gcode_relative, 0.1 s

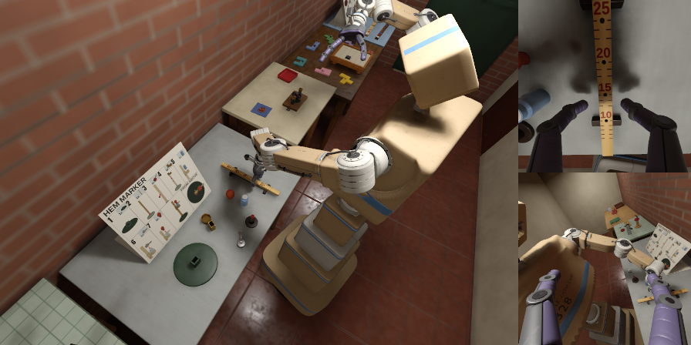R 325 -54 663, -35 85 -39, 89 17 -42, 126, tips 0 -74 146, 0 74 147. L 412 181 47, -1 0 -100, 28 -96 0, 49, tips 0 32 146, 0 -33 147. Base. Camera -55 797 1121, 37 -48 -79, -70 -71 11

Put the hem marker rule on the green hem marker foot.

T2 G91 G1 X0.0 Y-0.1 Z-5.3 A0.0 B0.0 C0.0 S39.5
T2 M100 (thumb) 0.0 -1.6 0.0
T2 M100 (index) 0.0 1.9 0.0
